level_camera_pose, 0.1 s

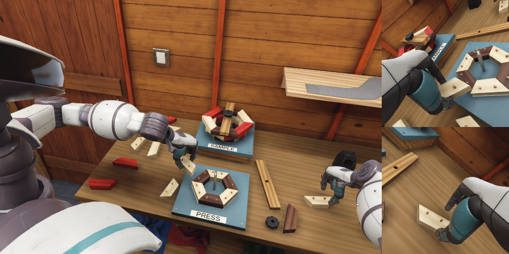R 543 774 619, 0 100 0, 2 0 100, 32, tips 22 22 153, 21 94 155, 9 54 93. L -10 724 734, 1 100 0, -77 1 -64, 18, tips 21 -32 153, 23 -85 154, 9 -55 80. Base. Camera 839, 1 60 80, 100 -1 0
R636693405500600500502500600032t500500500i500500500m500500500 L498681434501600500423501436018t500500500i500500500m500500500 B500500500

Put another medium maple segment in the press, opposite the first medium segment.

R636695405500600500502500600032i500501500 L504681421501600500427501432003t502476494i504524493
